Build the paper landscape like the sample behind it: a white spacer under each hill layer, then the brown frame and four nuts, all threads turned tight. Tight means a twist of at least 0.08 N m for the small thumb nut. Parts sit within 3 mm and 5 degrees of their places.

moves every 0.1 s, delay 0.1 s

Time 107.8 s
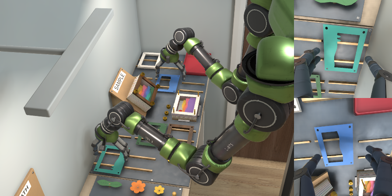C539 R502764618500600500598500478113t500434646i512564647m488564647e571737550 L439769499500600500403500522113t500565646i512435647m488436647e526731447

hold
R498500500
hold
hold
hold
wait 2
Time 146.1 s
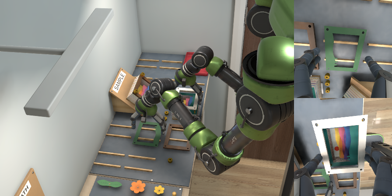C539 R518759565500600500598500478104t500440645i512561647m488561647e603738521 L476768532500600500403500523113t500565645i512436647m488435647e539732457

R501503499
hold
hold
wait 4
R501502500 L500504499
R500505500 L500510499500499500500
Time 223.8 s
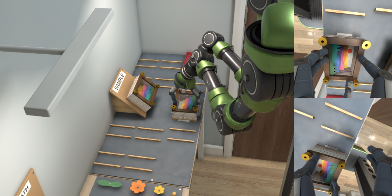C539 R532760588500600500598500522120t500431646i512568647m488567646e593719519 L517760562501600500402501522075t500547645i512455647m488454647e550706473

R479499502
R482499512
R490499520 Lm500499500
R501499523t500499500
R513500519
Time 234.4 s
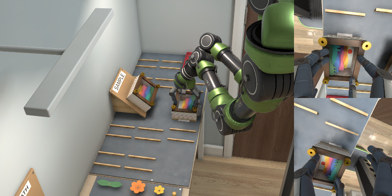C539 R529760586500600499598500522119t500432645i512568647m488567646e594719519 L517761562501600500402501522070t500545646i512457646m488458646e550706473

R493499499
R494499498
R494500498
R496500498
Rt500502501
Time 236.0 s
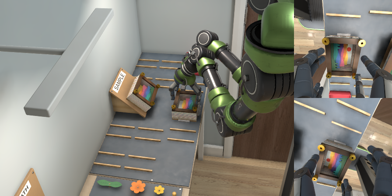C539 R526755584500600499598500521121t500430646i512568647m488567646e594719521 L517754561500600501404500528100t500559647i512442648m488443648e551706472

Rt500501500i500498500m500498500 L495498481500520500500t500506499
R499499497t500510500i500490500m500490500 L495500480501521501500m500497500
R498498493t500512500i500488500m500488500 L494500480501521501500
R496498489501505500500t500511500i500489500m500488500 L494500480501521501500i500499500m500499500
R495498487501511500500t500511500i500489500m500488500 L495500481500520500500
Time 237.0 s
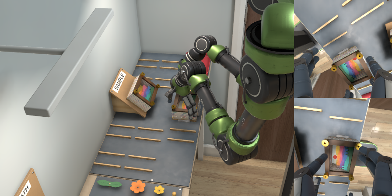C539 R522754578500600500600500495078t500452646i512548647m488547647e599718518 L511754545500600500436500577120t500569646i512432646m488432647e550715452

R496499490500514500500t500501500i500499500m500499500 L497499486
R498499493500509500500t500505500i500497500m500497500 L498499491
Rt500501500i500501500m500501500
Rt500499500i500501500
Rt500498500i500501500
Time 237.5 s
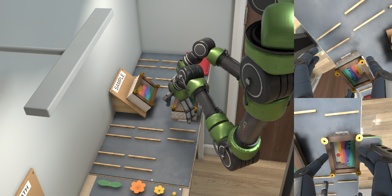C539 R520754575500600500598500478074t500454646i512546647m488545647e603717517 L509754540500600500436500577120t500569646i512432646m488432647e551717447

Rt500499500
hold
R501503499
R501509499
R501515499
R501517499 L501500499
R501515499 L501502499
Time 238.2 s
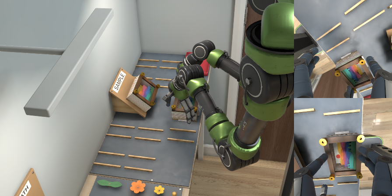C539 R520758575500600500598500478075t500453646i512546647m488545647e603717517 L509754540500600500436500577120t500569646i512432646m488432647e551717447

R501511499 L501506499
L501510499
Ri500499500 L501514499
L501513499
L501510500
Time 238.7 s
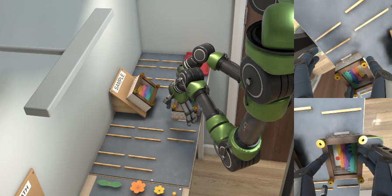C539 R520760575500600500598500478076t500453645i512546646m488545646e603717517 L510758540500600500436500577120t500569646i512432646m488432647e551717447

Ri500499501
Rm500500501 L500502500
hold
hold
hold
hold
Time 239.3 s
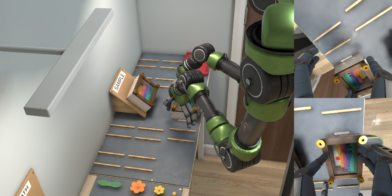C539 R520760575500600500598500478075t500453645i512546646m488545647e603717517 L510760540500600500436500577120t500569646i512432646m488432647e551717446

hold
hold
L500499501
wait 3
L505500509500501500500
Ri500498501 L509500518
L516500520
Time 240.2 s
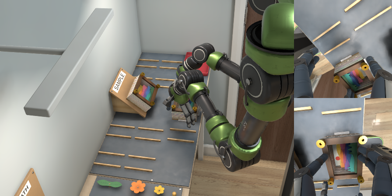C539 R520760575500600500598500478075t500453645i512546647m488545647e603717517 L510760541500600500437500577120t500569646i512432646m488432647e551717447

L520500513
L524500501
L521500490
L513500481
R501505498 L502500477t500497500
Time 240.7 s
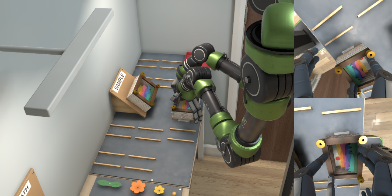C539 R520760575500600500598500478075t500453645i512546647m488545647e603717517 L518760545500600501437500578122t500571645i512432646m488432647e553716449

Rt500501500 L491500480t500497500
L481500486
Ri500499500 L478500498t500501500
L480499508
L488499518t500504499
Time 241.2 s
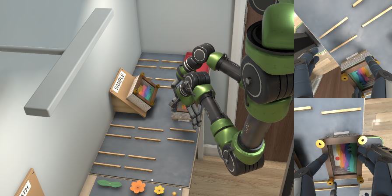C539 R520760575500600500598500478075t500453645i512545647m488545647e603717517 L514760538500600500437500578116t500565646i512432646m488432647e553718444

Rm500501500 L498499523t500506499
L510499522t500507498
L520499517501501500500t500507498
Rt500499500 L524500504
L522500491
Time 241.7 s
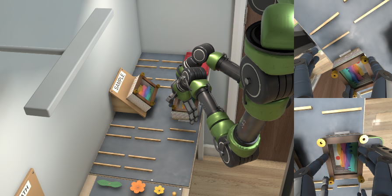C539 R520760575500600500598500478075t500455645i512546646m488547646e603717517 L514760545500600500436500577124t500573644i512432646m488432647e551716450

Rm500499501 L513500482t500497501
Rt500499501 L503500478t500495502
Rm500499501 L491500479t500493503
L481500484t500494502
Ri500501501 L474501493
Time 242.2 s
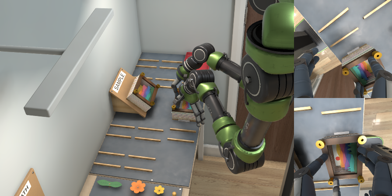C539 R520760575500600500598500478075t500453646i512544646m488545647e603717517 L520760540500600502439499579122t500571645i512432646m488432647e554718444

L477501507
R500505499 L485499518
Rt500500499i500501500 L497500523t500506498
L509499522t500508498
Rt500502500i500498500m500498500 L520499517t500509498
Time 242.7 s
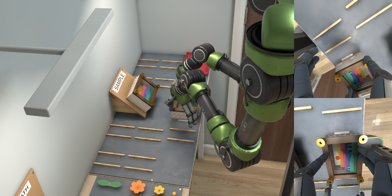C539 R520760574500600500598500478076t500453646i512546647m488546647e603717517 L511760541500600500436500577113t500562647i512432646m488432647e551716448

Rt500505500i500494500m500494500 L525498506t500505499
Rt500504500i500495500m500495500 L523499493
Rt500503500i500497500m500497500 L514500482t500497501
Rt500501500 L503500478t500495501
Ri500500501 L491501479t500493502
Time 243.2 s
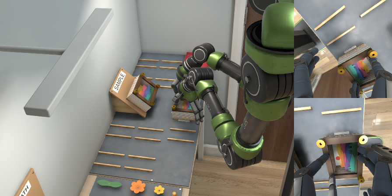C539 R520760575500600500598500478071t500456645i512544646m488544646e603717517 L519760543500600501437499578126t500575644i512432646m488432647e553717447

Rt500499500m500500501 L481500485t500494502
L474501492t500494502
Ri500502500m500502500 L475502504
Ri500502500 L485500517t500502499
Rm500501500 L496499523t500507498
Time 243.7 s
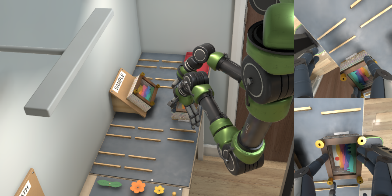C539 R520760574500600500598500478071t500455645i512543646m488543646e603717517 L513760539500600501438499578113t500562648i512432646m488432647e552717444

L509498522t500509497
Rt500501501i500496501m500497501 L519499516t500508498
L524499504t500504499
L522500492
Rt500501500 L514500482t500497501
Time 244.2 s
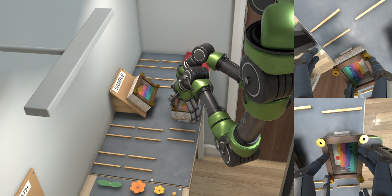C539 R520761574500600500598500479072t500456646i512545646m488545646e603717517 L516760546500600501436499577125t500574644i512432646m488432647e552716450

L504500478t500495502
L491500479t500495502
Ri500498500 L482500481t500494502
L482501485
Lt500500499
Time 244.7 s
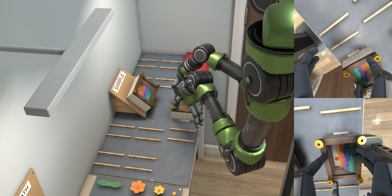C539 R521761575500600499598500478071t500454646i512542646m488542646e603717517 L517760538500600501438499579120t500569646i512432646m488432647e554718443

L497500499t500501500
hold
hold
hold
L499500502
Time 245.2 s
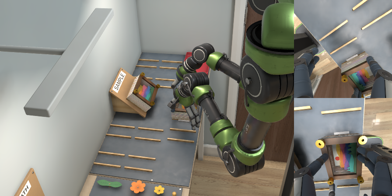C539 R520761575501600500598499478072t500455646i512543646m488544646e603717517 L514760537500600501437499578120t500569646i512432646m488432647e553718442

L498500504
L497499505
L497499506
L497499506
L497500506t500502499
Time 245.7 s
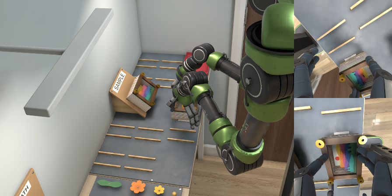C539 R520761575501600500598499478072t500455646i512543646m488544646e603717517 L513760538500600501437500577118t500566647i512432646m488432647e553718444

L497500507t500504498
L497500508t500505498
L498500508t500506498
L499500509t500506498
L501500509t500506498
